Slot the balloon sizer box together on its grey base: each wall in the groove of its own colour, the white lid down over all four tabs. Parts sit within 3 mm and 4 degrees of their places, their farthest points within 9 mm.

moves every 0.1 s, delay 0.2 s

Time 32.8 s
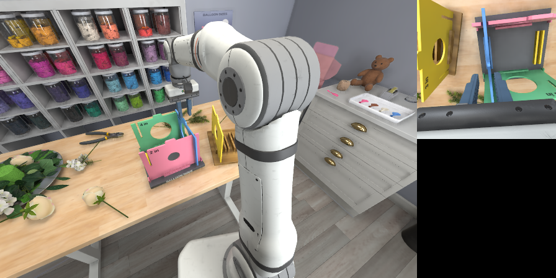C543 R480590383500600501411500455026e520522299

R545502510500513500500
R547506511500513499500
R543509510500512499500
R536511509500510499500
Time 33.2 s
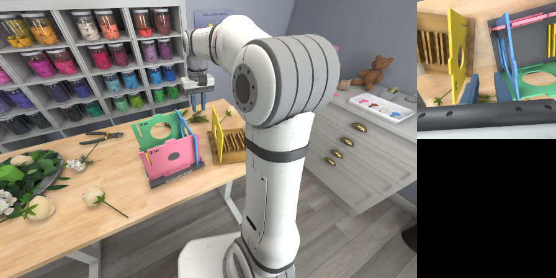C543 R495588387500600500405500469026e524522298

R525511505500507500500
R515510503500504500500
R507507501
hold
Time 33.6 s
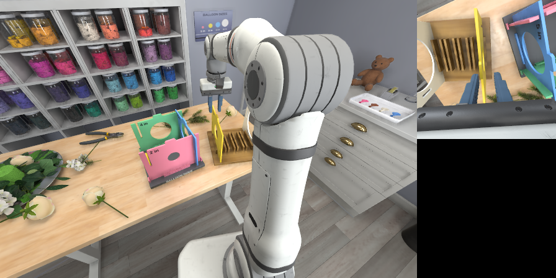C543 R510592390500600500402500483026e528522300

hold
hold
hold
R500505500
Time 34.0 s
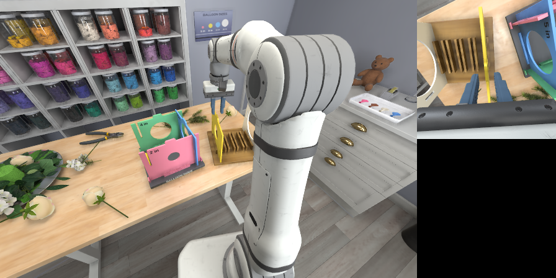C543 R512593390500600500401500484026e528522300

R500510500
R500517500
R500521500
R500520499
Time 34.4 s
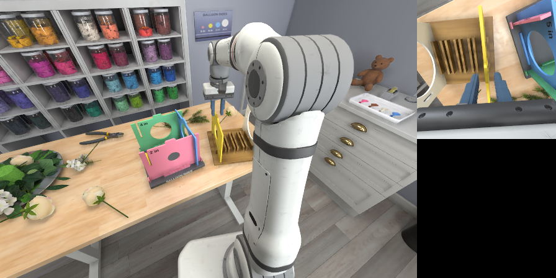C543 R512596390500600500401500484026e528522300

R500515500
R500508500
hold
hold
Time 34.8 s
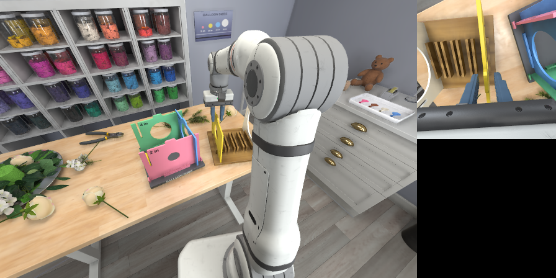C543 R512603390500600500401500484026e528522302

R500499499500501500474
hold
hold
hold
hold
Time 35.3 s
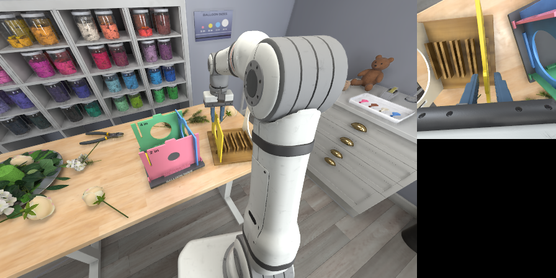C543 R512603390500600500401500485022e528522302

hold
hold
hold
R500490500
R500479500
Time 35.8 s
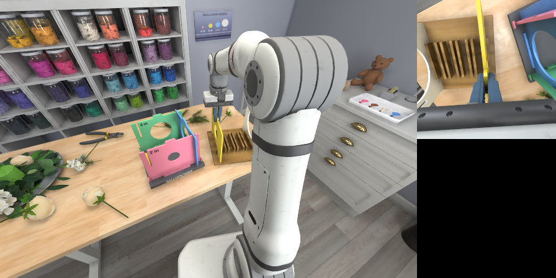C543 R512603390500600500401500485005e528522302

R500465500
R500456500
R500448501
R500444500
